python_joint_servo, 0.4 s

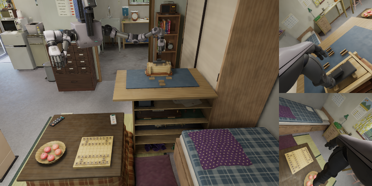R joints 58 26 95 27 -115 2, 593 -425 391, 0 0 -100, 100 0 0, 96, tips 15 -12 123, 26 105 124, 5 106 125, -16 106 122, -40 102 103. L joints 41 60 71 77 -94 -45, 507 620 263, 0 0 -100, -83 56 0, 70, tips 15 -4 125, 24 -89 125, 5 -89 125, -11 -40 66, -27 -38 59. Torso joints 782. Base. Camera 2009 -599 914, -72 46 -52, 54 84 -1
right.servo_j([1.005, 0.458, 1.656, 0.474, -2.006, 0.041])
right.gripper.move(0.096)
right.move_thumb(0.015, -0.012, 0.123)
right.move_index(0.026, 0.105, 0.124)
right.move_middle(0.005, 0.106, 0.125)
right.move_ring(-0.016, 0.106, 0.122)
right.move_little(-0.040, 0.102, 0.103)
left.servo_j([0.707, 1.041, 1.231, 1.349, -1.639, -0.779])
left.gripper.move(0.070)
left.move_thumb(0.015, -0.004, 0.125)
left.move_index(0.024, -0.089, 0.125)
left.move_middle(0.005, -0.089, 0.125)
left.move_ring(-0.011, -0.040, 0.066)
left.move_little(-0.027, -0.038, 0.059)
torso.move(0.782)
base.move(0.000, 0.000, 0.000)

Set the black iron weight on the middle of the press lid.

finish()
